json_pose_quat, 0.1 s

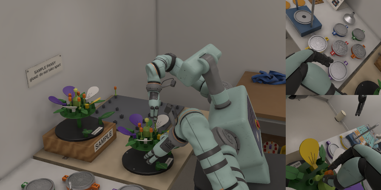R 403 18 955, 0 0 -100, -5 100 0, 3, tips 13 27 104, 14 49 106, 6 36 57. L 329 353 1038, 36 -80 -48, -52 -60 62, 81, tips 13 10 103, 18 -89 104, 3 -89 105. Base. Camera 119 1372 1680, 22 -89 -41, -97 -23 -3
{"right": {"position": [0.403, 0.018, 0.955], "rotation": [0.001, -0.027, 1.000, 0.001], "gripper": 0.003, "thumb": [0.013, 0.027, 0.104], "index": [0.014, 0.049, 0.106], "middle": [0.006, 0.036, 0.057]}, "left": {"position": [0.329, 0.353, 1.038], "rotation": [0.420, 0.844, -0.160, 0.292], "gripper": 0.081, "thumb": [0.013, 0.010, 0.103], "index": [0.018, -0.089, 0.104], "middle": [0.003, -0.089, 0.105]}, "base": [0.000, 0.000, 0.000]}

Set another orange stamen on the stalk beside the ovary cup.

{"right": {"position": [0.403, 0.018, 0.953], "rotation": [0.002, -0.028, 1.000, -0.009], "gripper": 0.000, "thumb": [0.013, 0.031, 0.103], "index": [0.014, 0.045, 0.104]}, "left": {"position": [0.330, 0.353, 1.038]}}
